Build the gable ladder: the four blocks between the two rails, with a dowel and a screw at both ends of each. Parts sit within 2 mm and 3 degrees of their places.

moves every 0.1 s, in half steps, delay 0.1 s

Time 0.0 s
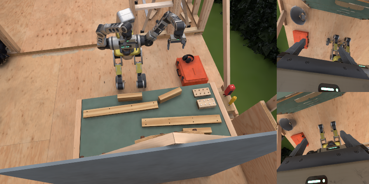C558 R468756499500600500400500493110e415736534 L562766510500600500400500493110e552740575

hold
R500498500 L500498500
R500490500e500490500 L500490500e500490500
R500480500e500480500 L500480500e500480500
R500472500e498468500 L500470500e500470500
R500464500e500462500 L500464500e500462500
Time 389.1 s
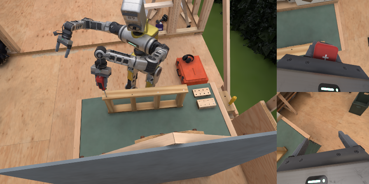C558 R339747483456569443420500561100e373749573 L430729397487591460404499529041e505704416

L493544493
hold
L493544495
L493546495
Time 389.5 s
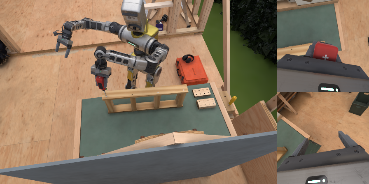C558 R339747483456569443420500561100e373749573 L430730397487591460404499529041e505704416

hold
hold
hold
L493546493
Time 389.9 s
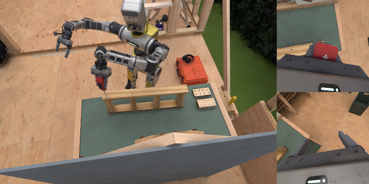C558 R339747483456569443420500561100e373749573 L430730397487591460404499529041e505704416

hold
L493546495
hold
L493546495
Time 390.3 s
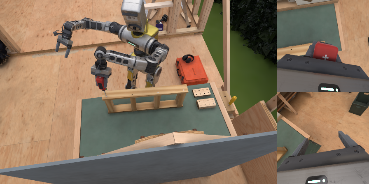C558 R339747483456569443420500561100e373749573 L430730397487591460404499529041e505705416

hold
hold
hold
hold
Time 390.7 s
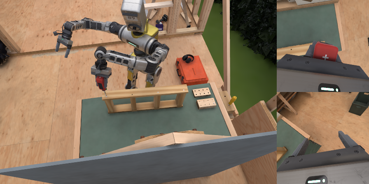C558 R339747483456569443420500561100e373749573 L430731397487591460404499529041e505705416

hold
hold
hold
hold
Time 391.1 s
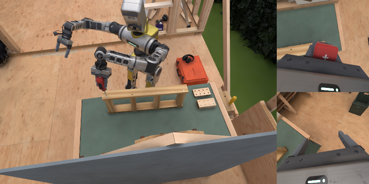C558 R339747483456569443420500561100e373749573 L430731397487591460404499529041e505705416

hold
hold
hold
hold
